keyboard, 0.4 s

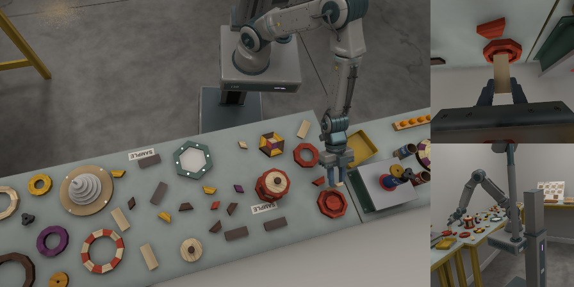R 499 985 252, 20 63 -75, 96 1 27, 31. Base. Camera 1097, 6 93 37, 100 -6 0

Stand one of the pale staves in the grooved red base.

> d4 f7 s10 x13
